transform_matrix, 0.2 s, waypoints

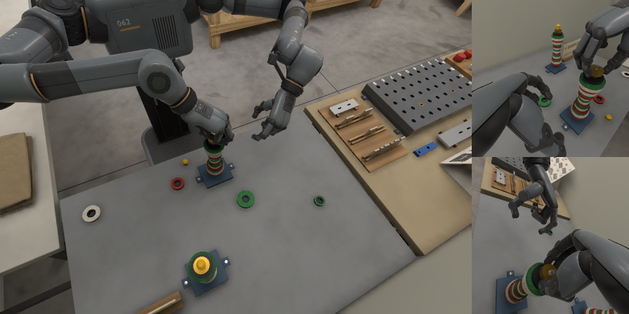R 534 36 1027, 1 0 -100, 63 77 1, 26, tips 17 26 123, 25 67 125, 6 69 124, -13 42 57. L 533 173 992, -29 -49 -82, -91 40 9, 39, tips 17 -8 116, 27 -84 117, 6 -43 75, -13 -40 66. Camera 873 -102 1555, -42 27 -87, 45 89 6
right matrix: -0.774 0.633 0.007 0.534 0.633 0.774 0.002 0.036 -0.004 0.006 -1.000 1.027; gripper: 0.026; thumb: 0.017 0.026 0.123; index: 0.025 0.067 0.125; middle: 0.006 0.069 0.124; ring: -0.013 0.042 0.057
left matrix: -0.285 -0.913 -0.293 0.533 -0.772 0.400 -0.494 0.173 0.568 0.086 -0.819 0.992; gripper: 0.039; thumb: 0.017 -0.008 0.116; index: 0.027 -0.084 0.117; middle: 0.006 -0.043 0.075; ring: -0.013 -0.040 0.066

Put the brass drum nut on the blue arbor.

right matrix: -0.641 0.767 0.007 0.534 0.767 0.641 0.000 0.036 -0.004 0.005 -1.000 1.026; gripper: 0.011; thumb: 0.018 0.038 0.120; index: 0.024 0.061 0.123; middle: 0.006 0.063 0.122; ring: -0.013 0.041 0.057
left matrix: -0.285 -0.913 -0.293 0.533 -0.772 0.399 -0.494 0.173 0.568 0.086 -0.819 0.992; gripper: 0.038; ring: -0.013 -0.040 0.067
